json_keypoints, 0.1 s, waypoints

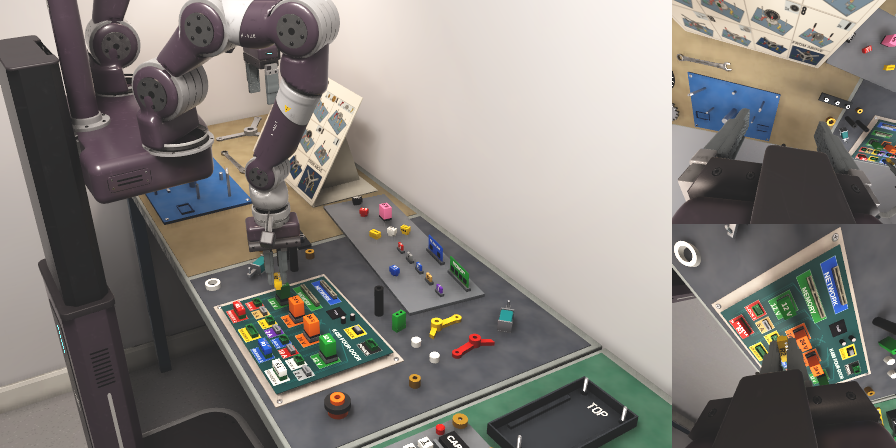R 170 -337 101, 1 1 -100, 94 -34 0, 13. L 388 146 289, 0 0 -100, 0 -100 0, 94. Base. Camera -301 -1407 846, 43 76 -48, 86 -51 -3
{"right": {"points": [169.4, -338.5, 221.0, 154.7, -331.9, 101.0, 185.5, -343.0, 101.1]}, "left": {"points": [388.3, 146.5, 408.6, 387.9, 89.4, 288.6, 387.9, 203.4, 288.6]}, "base": [0.0, 0.0, 0.000]}

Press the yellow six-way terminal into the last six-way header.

{"right": {"points": [118.4, -356.2, 213.3, 108.5, -354.9, 93.3, 128.3, -357.9, 93.3]}, "left": {"points": [388.0, 146.8, 408.5, 387.9, 89.8, 288.5, 387.9, 203.8, 288.6]}, "base": [0.5, 0.3, 0.001]}
